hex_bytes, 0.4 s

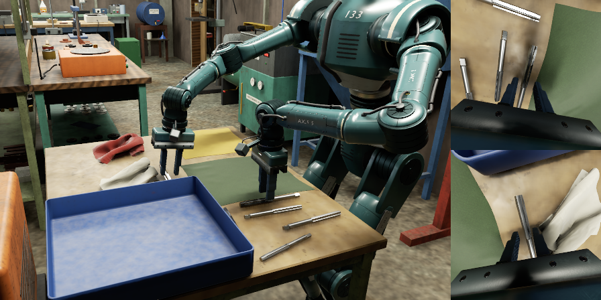R -150 487 1058, -12 99 -4, -93 -13 -35, 28. L 114 485 934, 0 100 0, -35 0 94, 32. Base. Camera 518, 1 37 93, 100 -2 0

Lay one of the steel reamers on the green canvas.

80780283E800800800BF0801802805800800800B5B800800800
